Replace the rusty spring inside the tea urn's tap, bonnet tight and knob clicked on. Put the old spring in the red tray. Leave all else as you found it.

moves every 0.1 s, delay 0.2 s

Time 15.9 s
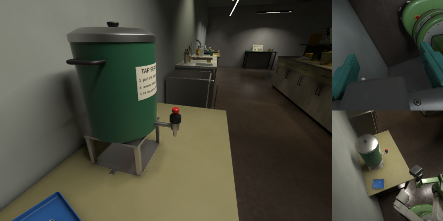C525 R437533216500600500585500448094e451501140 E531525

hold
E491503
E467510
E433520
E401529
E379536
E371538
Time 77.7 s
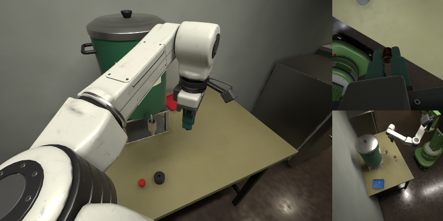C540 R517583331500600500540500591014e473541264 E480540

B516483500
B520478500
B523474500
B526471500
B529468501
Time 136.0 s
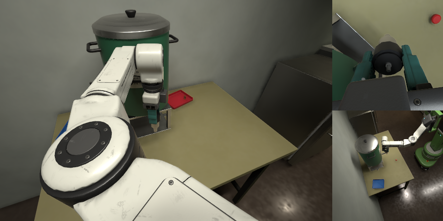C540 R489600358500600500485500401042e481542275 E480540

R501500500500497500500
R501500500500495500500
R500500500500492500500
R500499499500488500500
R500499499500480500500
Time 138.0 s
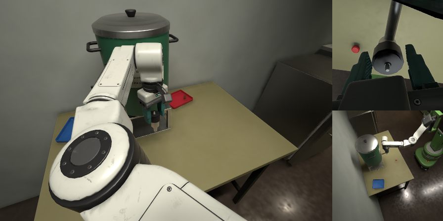C540 R489600358500600500559500581053e482546275 E480540

R500500500500448500500
R500500500500448500500e500502499
R501499500500448500500
R500499499500448500500
R500500500500448500500e501504500
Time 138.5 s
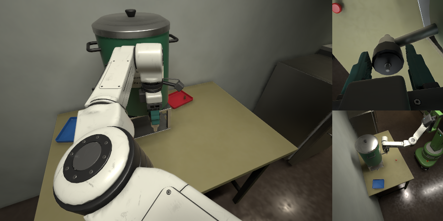C540 R489600358500600500465500594053e482547275 E480540

R500500500500449500500
R500499500500459500500
R500500499500471500500
R500500500500484500500
hold
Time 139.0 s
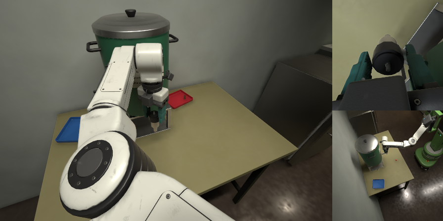C540 R489600358500600500408500539053e483550275 E480540

hold
hold
R500499499500501500478
R500499499500502500500
R500499500500503500500
R500500500500505500500e499496500
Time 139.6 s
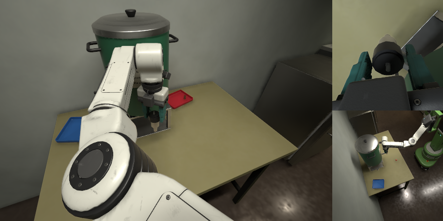C540 R489600357500600500407500536053e483550275 E480540

R501500500500508500500
R500500500500512500500
R500500500500520500500
R500500500500527500500
R501500500500528500500
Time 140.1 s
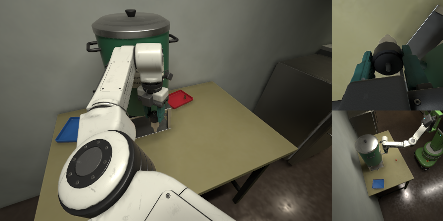C540 R489600357500600500414500551043e482549275 E480540

R501500500500525500500
R501500500500523500500e499496499
R501500500500523500500
R501500500500523500500
R501500500500523500500
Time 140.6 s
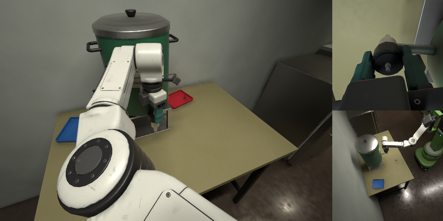C540 R489600358500600500447500585043e482548276 E480540

R501500500500523500500
R501500500500523500500
R501500500501523500500e498496499
R501500500501523500500
R501500500500523500500
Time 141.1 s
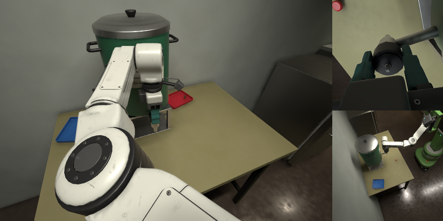C540 R489600358500600500488500599043e482547275 E480540

R501500500501523500500
R501500500501523500500
R501500500500523500500
R501500500500523500500
R501500500501523500500
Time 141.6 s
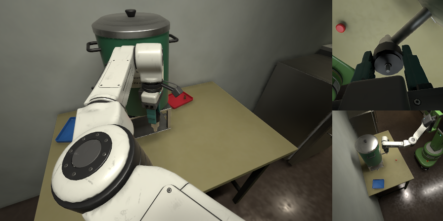C540 R489600358500600500532500595043e482546276 E480540

R501500500501523500500e498497498
R501500499500523500500
R501500499500523500500
R501500499500523500500
R501500499500523500500
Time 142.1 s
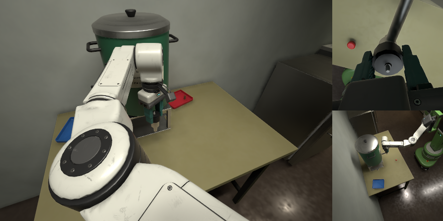C540 R489600358500600500569500573043e482545275 E480540

R501500499500523499500
R501500499500523499500
R501500499500523500500e499497499
R501500499500522500500
R501500499500522499500
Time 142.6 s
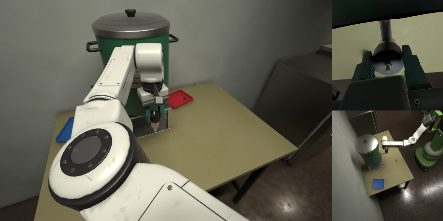C540 R489600358500600500593500536043e482545275 E480540

R501500499500523499500
R501500499500523500500
R501500499500523500500
R501500499500523499500e499497499
R500500499500523499500
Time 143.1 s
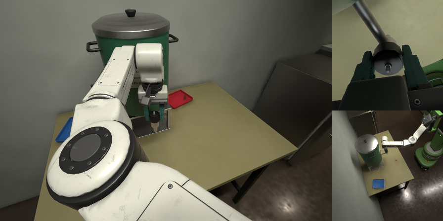C540 R489600358500600500600500494043e482545275 E480540

R500500499500523500500
R500500499500523500500
R501500499500523499500
R500500499500523500500
R500500499500523500500
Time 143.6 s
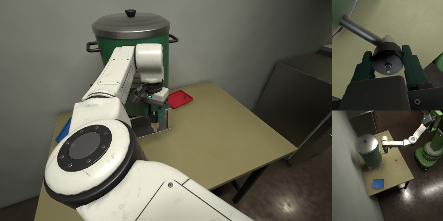C540 R489600358500600500588500452043e481544275 E480540

R500500499500522500500e499496500
R500500499500522500500
R500500499500523500500
R500500499500522500500
R500500499499517500500
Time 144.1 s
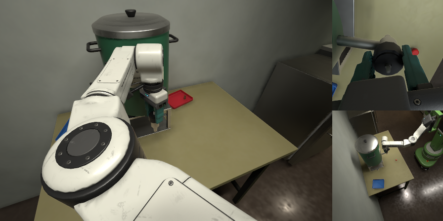C540 R489600358500600500560500420043e481543275 E480540

R500499500500498500500
hold
hold
hold
hold
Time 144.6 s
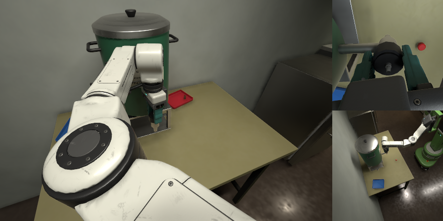C540 R489600358500600500551500414043e481543275 E480540

R500499500500504500500
R500499500500508500500
R500499500500509500500
R500499500500509500500
R500499500500509500500
R500499500500511500500
